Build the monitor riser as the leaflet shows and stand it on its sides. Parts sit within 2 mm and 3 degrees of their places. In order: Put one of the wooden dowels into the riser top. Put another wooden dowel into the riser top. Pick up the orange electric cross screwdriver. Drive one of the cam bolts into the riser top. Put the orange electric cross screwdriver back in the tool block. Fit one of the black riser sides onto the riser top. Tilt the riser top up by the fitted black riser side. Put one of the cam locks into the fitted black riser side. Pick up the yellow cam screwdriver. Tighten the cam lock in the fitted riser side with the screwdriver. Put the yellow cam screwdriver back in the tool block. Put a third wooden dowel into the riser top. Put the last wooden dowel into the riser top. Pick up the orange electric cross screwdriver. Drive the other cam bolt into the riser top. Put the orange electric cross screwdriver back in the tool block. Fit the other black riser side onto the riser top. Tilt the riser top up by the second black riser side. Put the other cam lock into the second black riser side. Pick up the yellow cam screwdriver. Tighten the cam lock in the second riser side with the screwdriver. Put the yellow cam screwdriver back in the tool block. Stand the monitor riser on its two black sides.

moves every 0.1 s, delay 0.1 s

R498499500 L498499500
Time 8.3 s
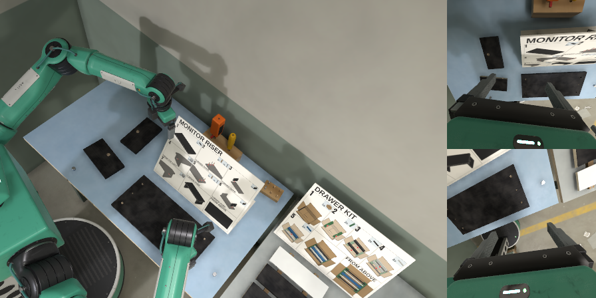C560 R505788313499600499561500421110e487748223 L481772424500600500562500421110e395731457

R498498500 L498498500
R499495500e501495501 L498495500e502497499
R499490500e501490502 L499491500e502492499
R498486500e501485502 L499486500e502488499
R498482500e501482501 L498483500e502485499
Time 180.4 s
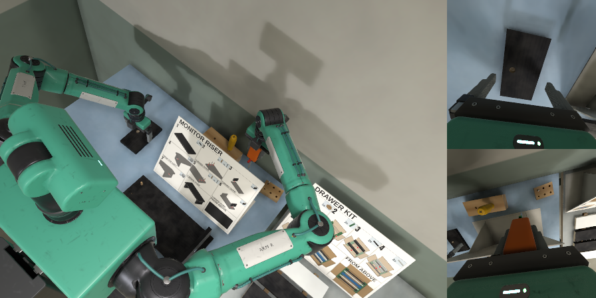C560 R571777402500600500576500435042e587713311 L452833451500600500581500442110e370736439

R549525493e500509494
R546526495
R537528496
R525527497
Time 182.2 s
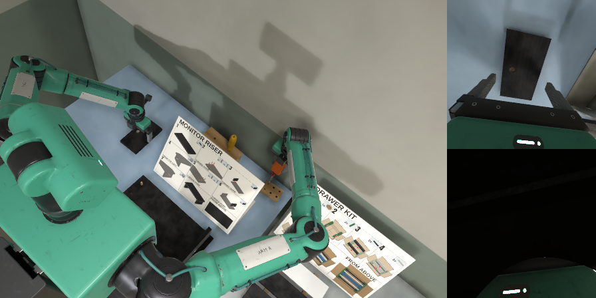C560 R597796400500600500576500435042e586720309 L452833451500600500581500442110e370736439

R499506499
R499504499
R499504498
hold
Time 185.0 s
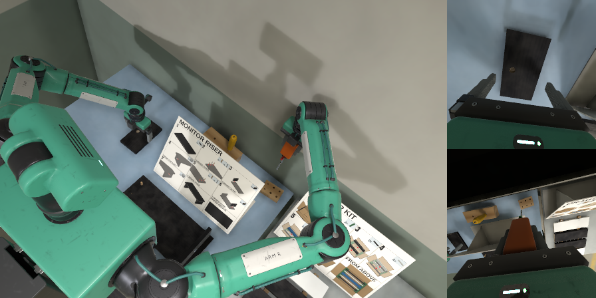C560 R594749397501600500576500435042e591699303 L452833451500600500581500442110e370736439

R488446494
R481448494e498476503
R470456495e498480502
R460465495e497484506
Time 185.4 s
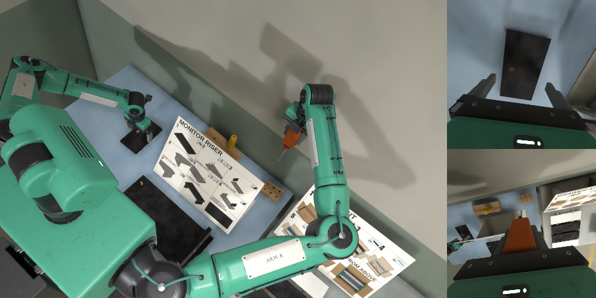C560 R586728395501600501575500434042e591690303 L452833451500600500581500442110e370736439

R451477496
R447490497
R445495498
R444500498
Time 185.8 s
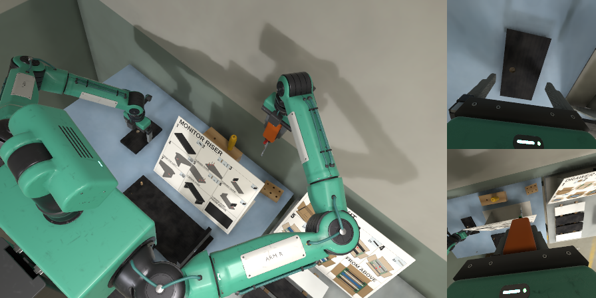C560 R565722394501600500576500434042e589688306 L452833451500600500581500442110e370736439

R444502498
R444502497499500501500e492498521
R444504497e491497522
R445507497
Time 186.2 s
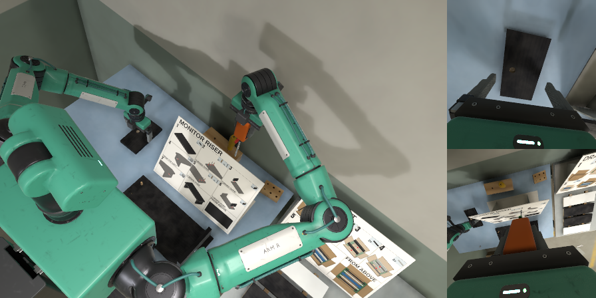C560 R541724393500600500576499434042e586687314 L452833451500600500581500442110e370736439

R447512496
R448515496
R450521495
R453525494
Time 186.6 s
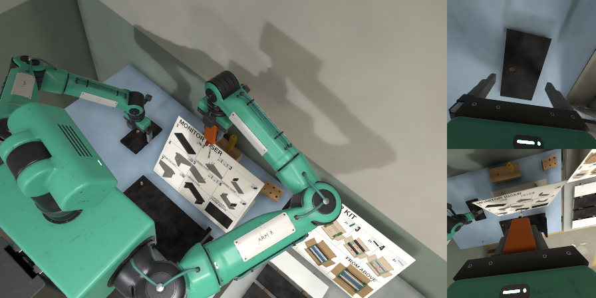C560 R519731391500600500575499434042e581689324 L452834451500600500581500442110e370736439

R455529493
R457533493
R459534493
R460534493e485518521
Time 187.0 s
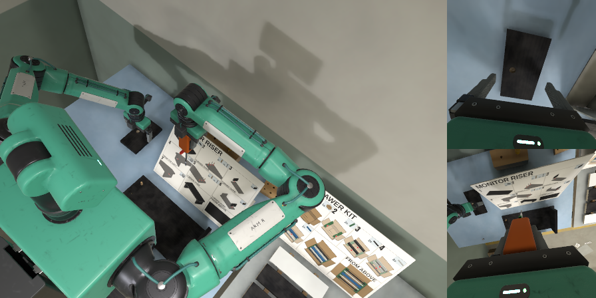C560 R503743389500600499576499434042e576695331 L452834451500600500581500442110e370736439

R460534493e481517523
R460534494
R459534493
R460534493
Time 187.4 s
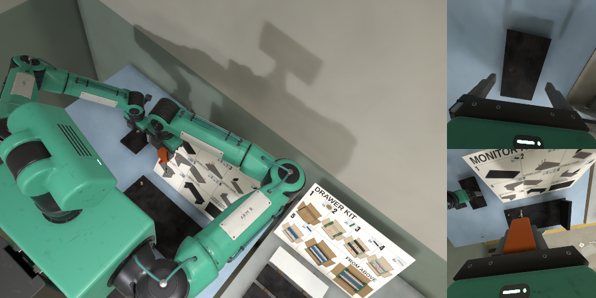C560 R483760386500600499576499434042e565705344 L452834451500600500581500442110e370736439

R460534493
R460534493
R459534493
R460533493
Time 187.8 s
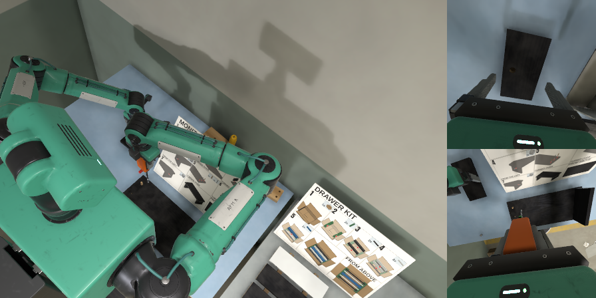C560 R466776383500600499576499435042e553715352 L452834451500600500581500442110e370736439

R463534493e470522515
R470534495e476520510
R482531496e484519504
R494525497e493515499
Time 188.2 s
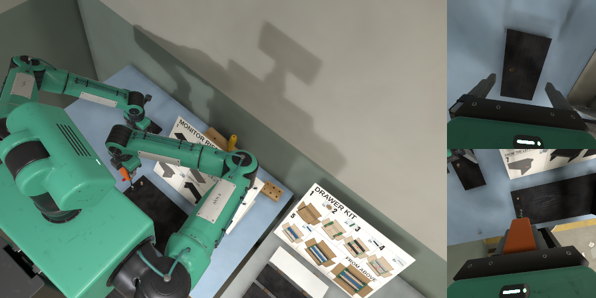C560 R453791381500600499576499435042e542724357 L452834451500600500581500442110e370736439

R500514498e499508498
hold
hold
hold
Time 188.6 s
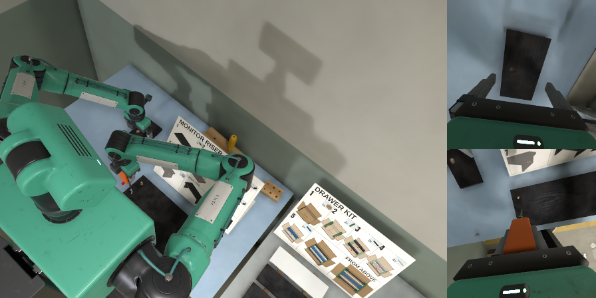C560 R453795381500600500576500435042e541727356 L452834451500600500581500442110e370736439

R499502499
R499505499
R499505499
R500502499
